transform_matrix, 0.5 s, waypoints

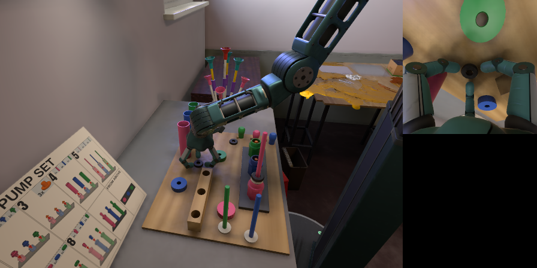R 424 193 17, 7 0 -100, -60 80 -4, 44, tips 0 -29 137, 27 15 137, -27 16 138. Base. Camera 99 685 549, 44 -70 -56, -85 -52 -2
matrix: -0.799 -0.597 0.071 0.424 -0.598 0.801 0.000 0.193 -0.057 -0.043 -0.997 0.017; gripper: 0.044; thumb: 0.000 -0.029 0.137; index: 0.027 0.015 0.137; middle: -0.027 0.016 0.138
base: 0.000 0.000 0.000

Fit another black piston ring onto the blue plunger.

matrix: -0.799 -0.597 0.071 0.424 -0.598 0.801 -0.001 0.192 -0.057 -0.044 -0.997 0.009; gripper: 0.033; thumb: 0.000 -0.026 0.137; index: 0.020 0.012 0.136; middle: -0.020 0.012 0.137
